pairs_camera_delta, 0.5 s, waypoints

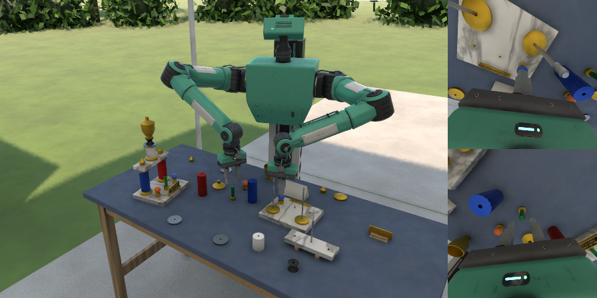R 35 126 1583, 3 91 41, -90 21 -39, 34. L 230 169 1525, 2 91 41, -92 -14 36, 0. Base. Camera 869, -3 -91 -42

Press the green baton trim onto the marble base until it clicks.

R: position x=-1 y=+2 z=-1 rotation rx=+0.1 ry=+0.0 rz=+0.0 | L: position x=-1 y=+3 z=-1 rotation rx=+0.3 ry=+0.1 rz=-0.3 | base forward=+0 left=+0 turn_left=+0.0
